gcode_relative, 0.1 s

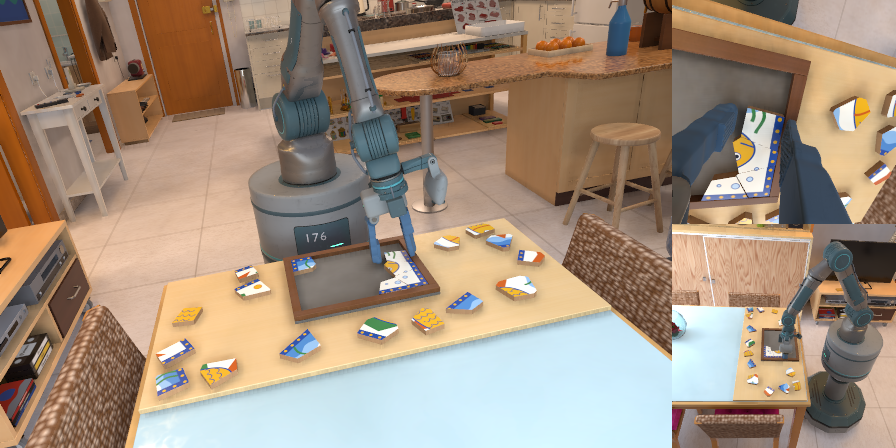R 446 142 788, 2 19 -98, 11 97 19, 57. Base. Camera 1309 -118 1295, -89 12 -43, 19 98 -11

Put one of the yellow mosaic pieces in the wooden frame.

G91 G1 X0.0 Y0.0 Z0.0 A0.0 B0.0 C0.0 S61.7
